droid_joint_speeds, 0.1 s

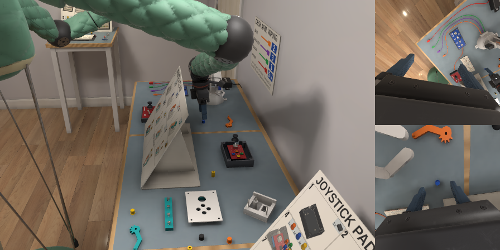R joints 65 38 -100 88 -118 65 -83, 775 -204 848, 8 -6 -100, -61 -79 0, 62. L joints 45 18 -24 82 33 -116 22, 906 236 1119, 2 1 -100, 0 -100 -1, 110. Torso joints 934. Base. Camera -167 -1056 1503, 62 62 -49, 71 -70 0

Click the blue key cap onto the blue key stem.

[-0.01, -0.01, 0.00, -0.02, 0.01, -0.01, -0.02, 0.76, 0.00, 0.00, 0.00, 0.00, 0.00, 0.00, 0.00, 0.00, 0.000, 0.000, 0.000, 0.00]
